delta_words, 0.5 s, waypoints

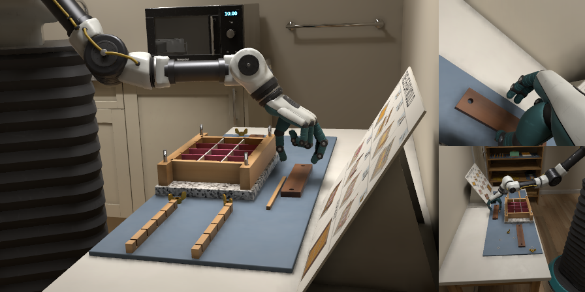R 159 327 1193, 0 100 0, 96 0 -27, 52, tips 15 13 124, 24 80 125, 6 80 125, -10 40 66, -22 39 59. Base. Camera 387, -1 24 97, 100 4 0

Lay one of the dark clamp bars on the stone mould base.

R down 37 near 1 tipaway 0 close 16t500509500i500491500m500492500r500500500l500500499 B500500500
